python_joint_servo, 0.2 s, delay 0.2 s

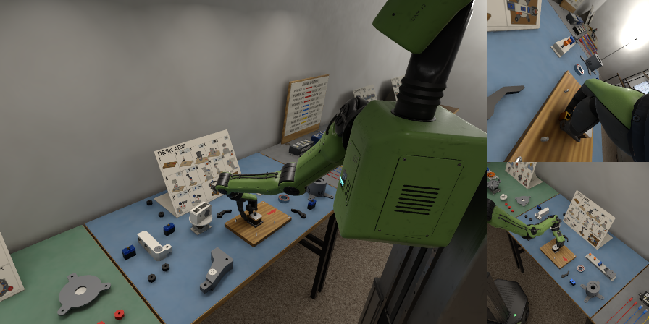R joints 17 31 50 -98 105, 331 -509 34, -22 17 -96, -61 -79 0, 4, tips 15 32 124, 16 59 125, 6 44 67, -10 41 59. Torso joints 861. Base. Camera 296 510 826, 6 -88 -46, -99 -10 6
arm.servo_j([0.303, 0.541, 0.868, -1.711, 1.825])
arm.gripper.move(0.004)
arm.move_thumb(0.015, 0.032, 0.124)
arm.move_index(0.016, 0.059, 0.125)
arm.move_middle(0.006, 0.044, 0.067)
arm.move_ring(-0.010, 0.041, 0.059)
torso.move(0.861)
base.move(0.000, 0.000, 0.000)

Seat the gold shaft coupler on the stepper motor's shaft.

arm.servo_j([0.284, 0.553, 0.983, -1.765, 1.758])
arm.gripper.move(0.000)
arm.move_thumb(0.016, 0.039, 0.122)
arm.move_index(0.017, 0.053, 0.123)
